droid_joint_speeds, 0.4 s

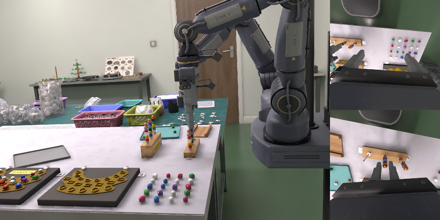R joints -55 51 -16 87 -3 57 29, 403 108 958, 0 0 -100, -26 97 0, 19. L joints -6 0 -14 104 -21 73 -2, 363 330 1079, 0 0 -100, 0 100 0, 110. Torso joints 525. Base. Camera 208 1390 1297, 22 -95 -21, -98 -20 -8

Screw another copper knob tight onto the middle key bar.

[0.31, -0.05, 0.48, 0.00, -0.42, 0.04, -1.78, 0.83, 0.00, 0.00, 0.00, 0.00, 0.00, 0.00, 0.00, 0.00, 0.000, 0.000, 0.000, 0.000]
